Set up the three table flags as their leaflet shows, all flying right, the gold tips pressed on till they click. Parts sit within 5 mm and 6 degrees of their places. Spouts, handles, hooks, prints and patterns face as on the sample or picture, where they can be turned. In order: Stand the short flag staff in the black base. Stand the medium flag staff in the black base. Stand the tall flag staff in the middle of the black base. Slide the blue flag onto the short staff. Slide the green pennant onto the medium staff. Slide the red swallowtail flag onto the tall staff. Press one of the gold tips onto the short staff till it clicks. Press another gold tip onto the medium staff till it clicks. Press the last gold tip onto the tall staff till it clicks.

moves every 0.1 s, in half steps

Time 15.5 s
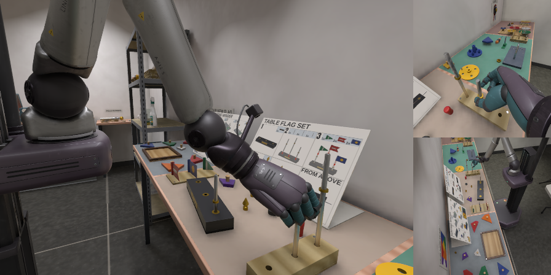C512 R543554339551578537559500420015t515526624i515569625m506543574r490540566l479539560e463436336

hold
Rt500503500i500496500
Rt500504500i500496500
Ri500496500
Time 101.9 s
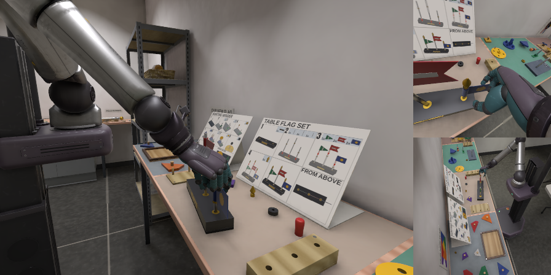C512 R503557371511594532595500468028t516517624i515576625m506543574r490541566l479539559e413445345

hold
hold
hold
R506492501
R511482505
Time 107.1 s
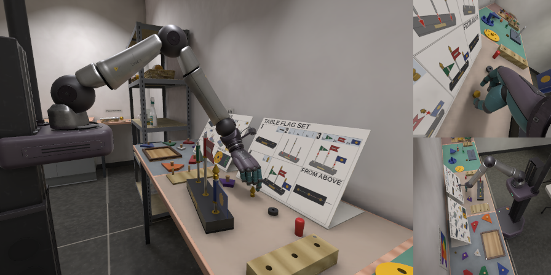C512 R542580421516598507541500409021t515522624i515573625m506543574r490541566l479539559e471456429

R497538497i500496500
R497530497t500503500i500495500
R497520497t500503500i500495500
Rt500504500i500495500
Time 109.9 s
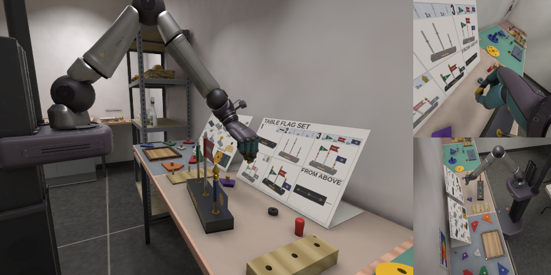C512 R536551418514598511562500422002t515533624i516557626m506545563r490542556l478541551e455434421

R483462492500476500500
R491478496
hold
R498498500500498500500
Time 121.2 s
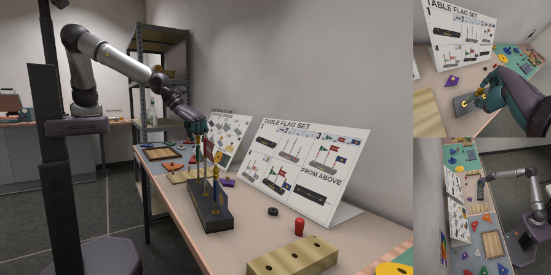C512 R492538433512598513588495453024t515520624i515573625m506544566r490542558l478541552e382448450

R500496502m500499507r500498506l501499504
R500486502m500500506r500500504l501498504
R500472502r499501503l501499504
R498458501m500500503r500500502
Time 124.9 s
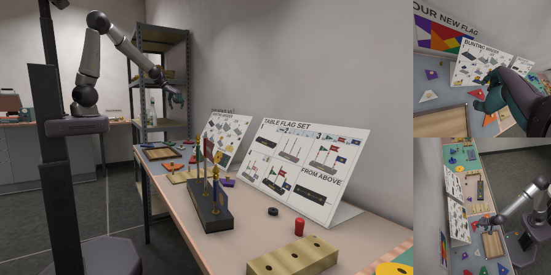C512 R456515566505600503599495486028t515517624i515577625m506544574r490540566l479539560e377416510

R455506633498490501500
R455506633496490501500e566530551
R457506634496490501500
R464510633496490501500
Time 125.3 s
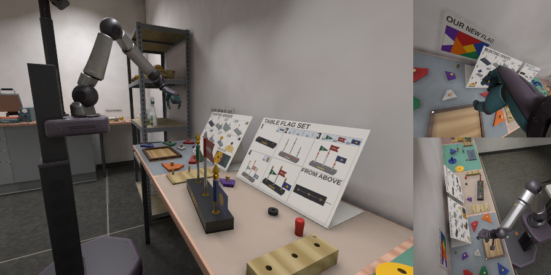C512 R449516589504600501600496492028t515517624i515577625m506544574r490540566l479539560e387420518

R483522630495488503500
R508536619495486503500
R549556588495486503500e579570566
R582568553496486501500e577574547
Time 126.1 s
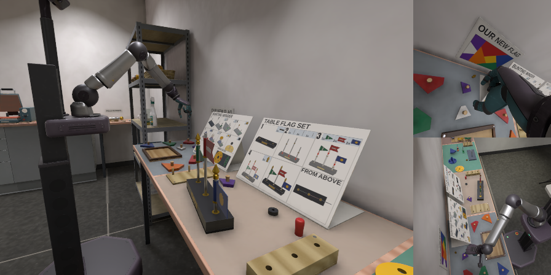C512 R468534612501600495600499506028t515517624i515577625m506544574r490540566l479539560e412442536

R622574480498490500500
R622574480498490500500
R620574480498490500500
R618576479498490500500e554604505
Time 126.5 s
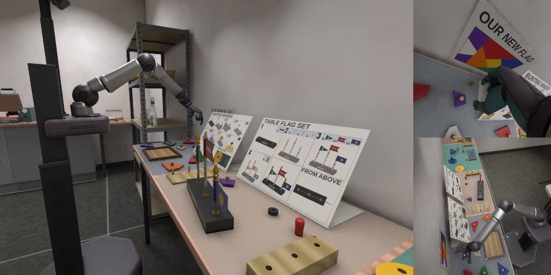C512 R489548610501600493599500512028t515517624i515577625m506544574r490540566l479539560e421456538

R609582481498490500500
R594588484498490500500
R571592486
R550592489
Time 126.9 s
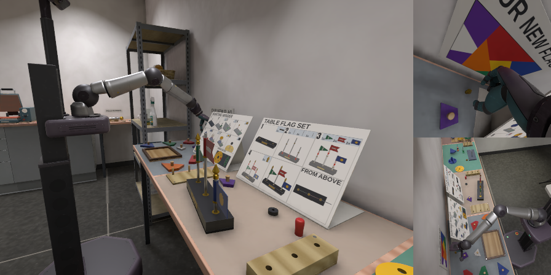C512 R505563608500600492598501517028t515517624i515577625m506544574r490540566l479539560e429474540

R529578492
R514560495
R505536495
hold
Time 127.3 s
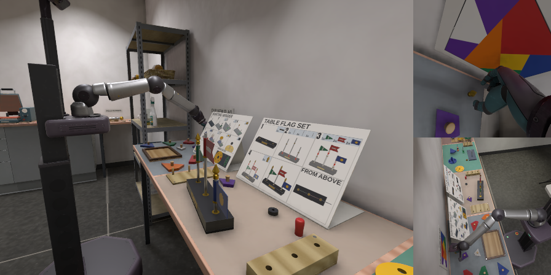C512 R509574607501600492598501518028t515517624i515577625m506544574r490540566l479539560e430483542

hold
R498498500500500500500
hold
hold
R499498498
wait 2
R499498494
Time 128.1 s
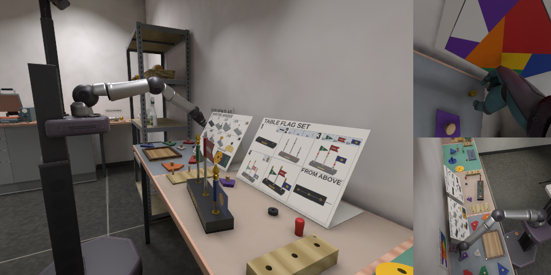C512 R509575607501600492598500518028t515517624i515577625m506544574r490540566l479539560e430484542

hold
hold
hold
hold
R499512498t500505500i500495500
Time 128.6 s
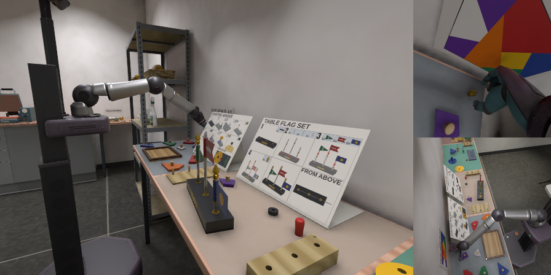C512 R509575606501600492598500518028t515517624i515577625m506544574r490540566l479539560e430484542

R498524500e502524507
R498536500e504534509
R500540500t500504500i500495500e502536511
R498538500500500498500e502534509
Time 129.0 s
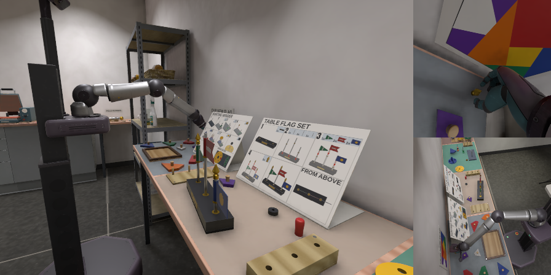C512 R509581606501600492598501518020t515523624i515570625m506544574r490540566l479539560e430488543

R498532500t500503500i500495500
R498518500t500503500i500495500
Rt500504500i500495500
Rt500504500i500495500
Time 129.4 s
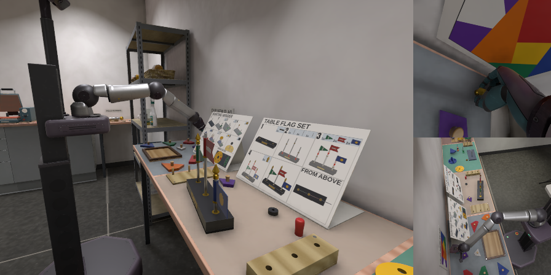C512 R509585607502600492598500518013t515526624i516565625m506544574r490540566l479539560e430491544

Rt500504500i500495500
Rt500504500i500495500
Rt499504500i500495500
Rt500504500i501495500
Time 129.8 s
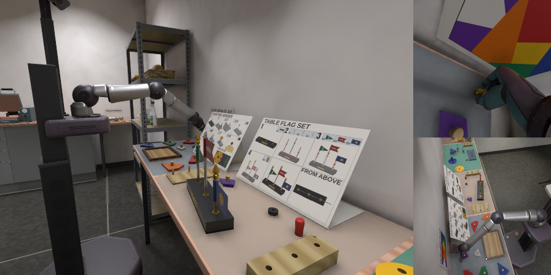C512 R509585607502600492598500518006t515531624i516559626m506544574r490540566l479539560e430491544

Rt500504500i501495500
Rt501503499i501496499
R499500498t501509497i501491496m500500497r500500498l500501498
Rt501515495i502485494r500500497l501500497
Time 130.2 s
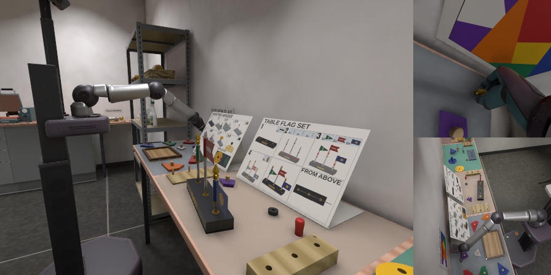C512 R509585607502600492598500518004t515532624i516557625m506544573r490540565l479539559e430491544

Rt501515495m500500497l501500497
Ri503486495m500500497r500500497l501501497
Rt502514496m500500497r500500497l501500497
R499486498m500500497l500500498
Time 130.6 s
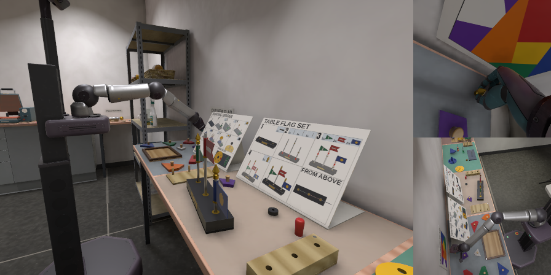C512 R510585607502600492598500518002t515533624i518557625m506544569r490540561l479540555e430491544

R499466498m500500497r500500497l500500498
R494438499
R486412497m500500497r500501497l500501498
R466400494498502500500
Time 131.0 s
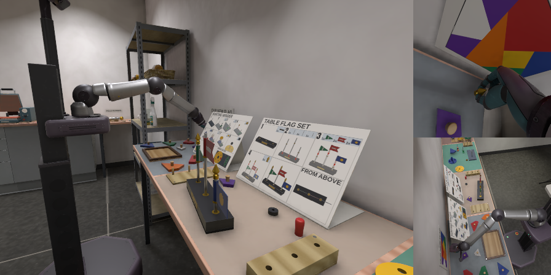C512 R508574607502600492598500518002t515533624i518557625m507544566r490541558l479540553e430484542

R440402492498504500500t503514495m500500497l500501498e484402473
R413420487500508502500r499501499
R386444485500510502500
R370466483500510502500
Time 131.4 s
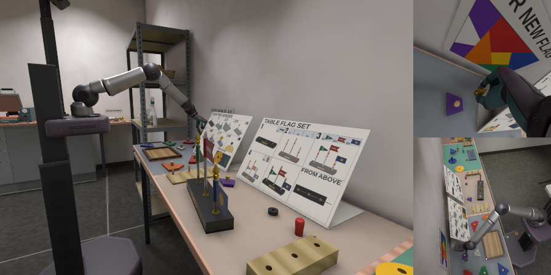C512 R493561605501600491599500513002t516533623i518557625m507544564r490542557l478541551e426466538

R361480481500510500500t503514496i501485494m500501499r500501499l500501500e458414496
R361486472500512500500e458424494
R363484463500512500500e457428492
R381480440500514502500e458430479
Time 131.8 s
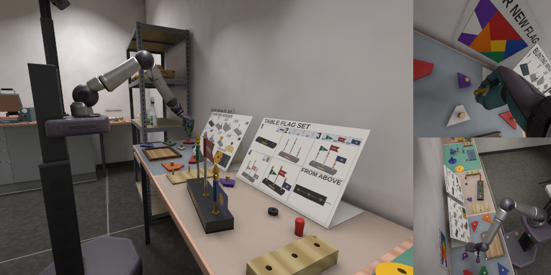C512 R470559600502600492600499507003t516533624i517557625m507545563r490542556l478542551e418451537

R406474413500514502500e458428463
R440472389500514502500e460432443
R477470373500514502500e463440431
R508470366500512502500e467450424
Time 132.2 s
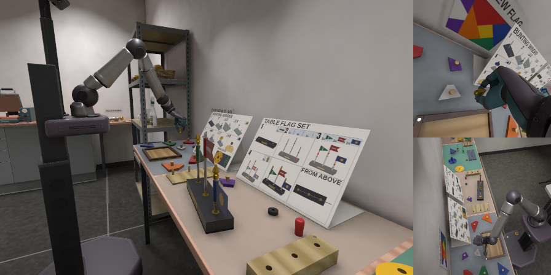C512 R461554582501600491600499499003t516533624i517557625m507545563r490542556l478542551e411439529

R525468364500512502500e467456424
R533468364500510502500e466460426
R535468364500510500500e463464431
R535470364500510500500e462468435
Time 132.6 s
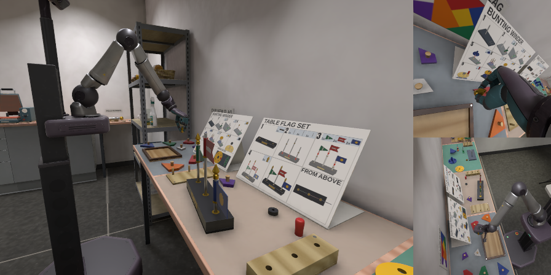C512 R466549559500600492600500492003t516533624i517557625m507545563r490542556l478542551e405432516

R535470364498510500500e463472440
R535470364498512500500e464476444
R537468365498512500500
R536468367500510500500
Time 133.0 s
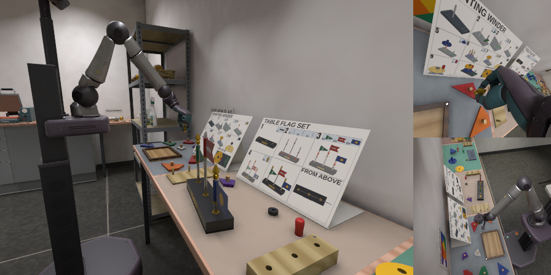C512 R472543536499600491599500486003t516533624i517557625m507545563r490542556l478542551e398427506

R534468366500510500500
R535468364500510500500e471490450
R534468366500510500500e476496447
R534468366500510500500e478500445
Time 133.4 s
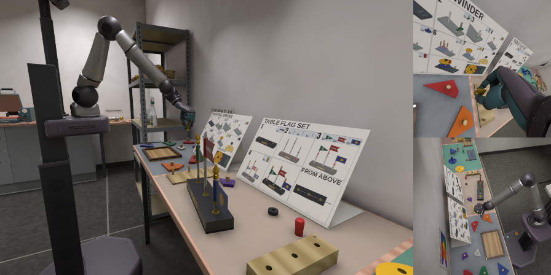C512 R478538513498600491598500480003t516533624i517557625m507545563r490542556l478542551e393425497

R536468367500510500500e483504444
R534468366500512498500e485508443
R534468366500512498500
R534468366500510500500
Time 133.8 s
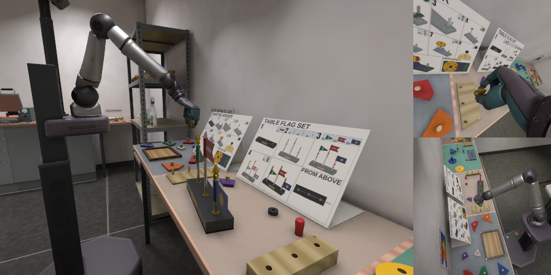C512 R484533490498600492596500473003t516533624i517557625m507545563r490542556l478542551e390426487

R534468366498510500500
R534468366498510500500e492528432
R534468366500510498500
R532468366500510498500
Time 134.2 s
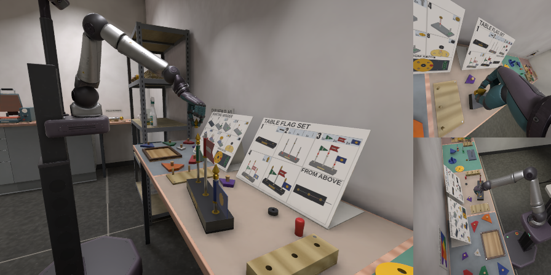C512 R491528466497600492595500468003t516533624i517557625m507545563r490542556l478542551e388431476

R532468366500510500500
R534468368500510500500
R534468368500512500500e508550440
R530468367498512500500
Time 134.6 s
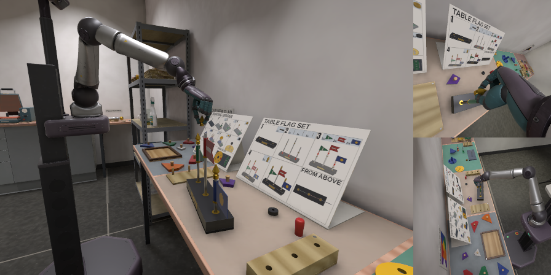C512 R497523443496600492592500462003t516533624i517557625m507545563r490542556l478542551e389438465

R525468364498512500500
R518466365499510498500
R510466365500510498500
R501474377500510498500
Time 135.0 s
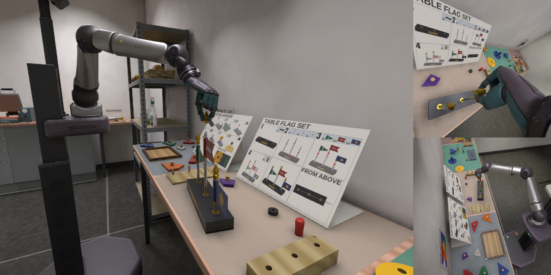C512 R500517420496600492590500456003t516533624i517557625m507545563r490542556l478542551e391447457

R494492396500508500500
R491512426498506500500e507542473
R492528457
R494530482
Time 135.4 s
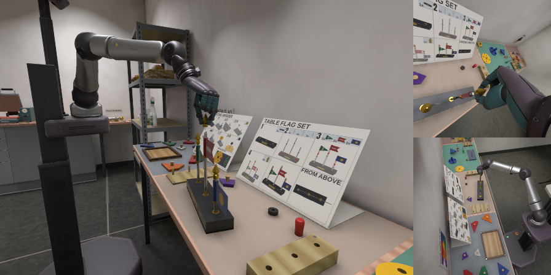C512 R499520407496600492588500453003t516533624i517557625m507545563r490542556l478542551e393454452

R497520497
hold
hold
hold
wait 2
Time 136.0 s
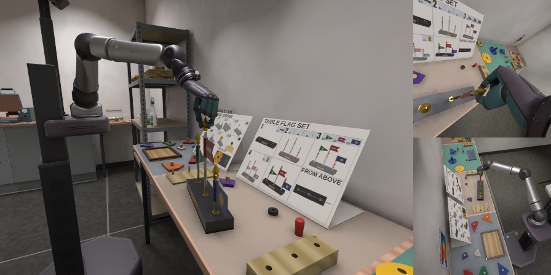C512 R499522407496600492588500453003t516533624i517557625m507545563r490542556l478542551e393455452

hold
R499498506
hold
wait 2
R498500500498500500500
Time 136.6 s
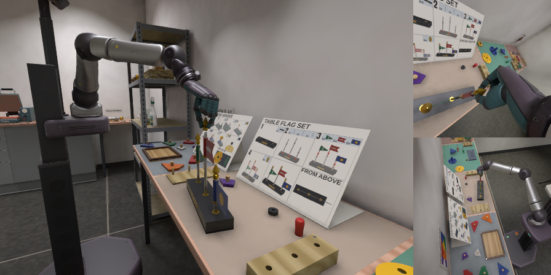C512 R499522408496600492588500453003t516533624i517557625m507545563r490542556l478542551e393455452

R498504500496500499500
R498508500
R498508501
R498510501499500498500
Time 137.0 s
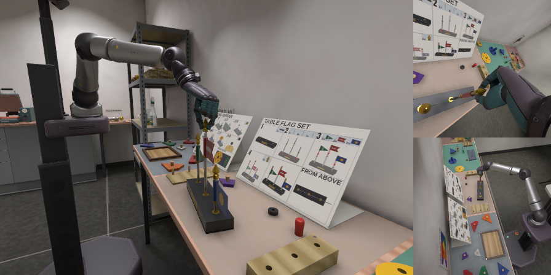C512 R499523407496599490588498453003t516533624i517557625m507545563r490542556l478542551e393455452

R498510501
hold
R498500501500500500500
hold
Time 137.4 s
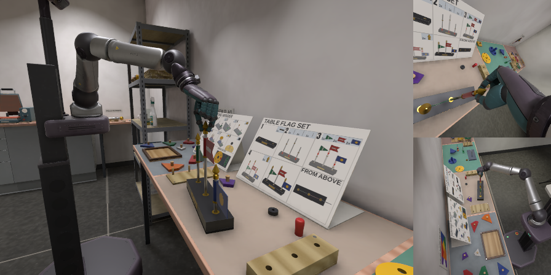C512 R499524407497599490588498453003t516533624i517557625m507545563r490542556l478542551e393455452

R498498501
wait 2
R498504501t502524491i504476489m500500501
R498508501t504536482i507465479
R498512501t505538481i508464478
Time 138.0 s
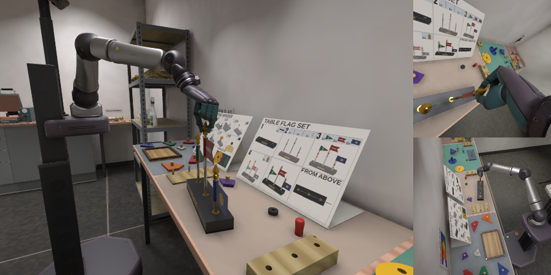C512 R499525407497599490588498453001t516534623i516556625m507545563r490542556l478542551e393455452

R498510501t505538480i508464477
R498510501m500500499
R498510501
R498514501
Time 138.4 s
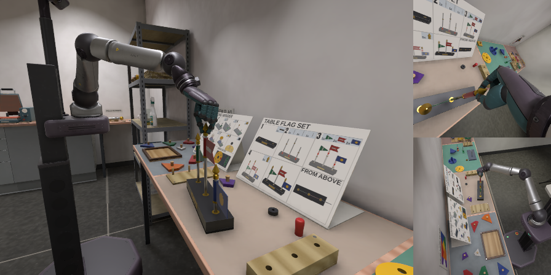C512 R499526407497599490588497453001t515535623i516556625m507545563r490542556l478542551e393455452

R498516501
R498520501
R498522501
R496526501
R496528501
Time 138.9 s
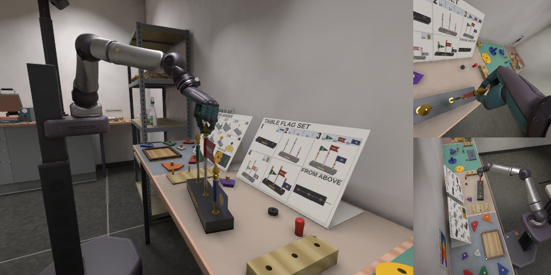C512 R499526407498599489588497453000t514535623i516556625m507545563r490542556l478542551e393456452

R496532501
R495534503
hold
R495534503
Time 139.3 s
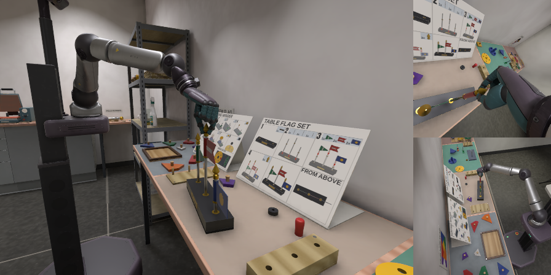C512 R499526407499599489588496453000t514536623i516557625m507545563r490542556l478542551e393456452

hold
hold
R495524503t505530486i506468483r500501499
R495514503t504523491i505474488
R495504503t504519493i504478491
